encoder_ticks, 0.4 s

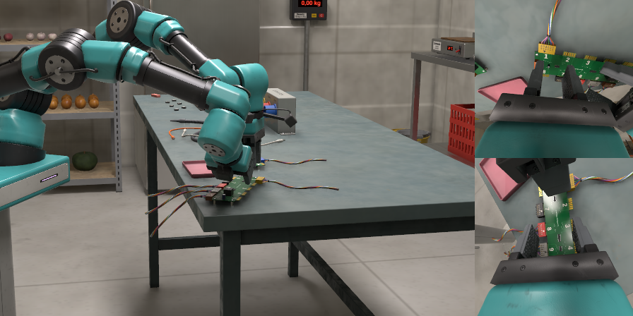R joints -4 66 47 32 76 83, 783 -74 53, -13 77 -62, 99 9 -10, 60. L joints -20 64 59 -23 63 -145, 791 19 63, 6 0 -100, 7 -100 0, 34. Camera 1399 -1727 487, -34 92 -22, 94 35 1
2003,2797,2582,2417,2915,2992,60,1818,2779,2717,1791,2763,402,34

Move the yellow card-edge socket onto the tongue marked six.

2001,2798,2583,2418,2912,2992,60,1840,2789,2740,1708,2643,431,34
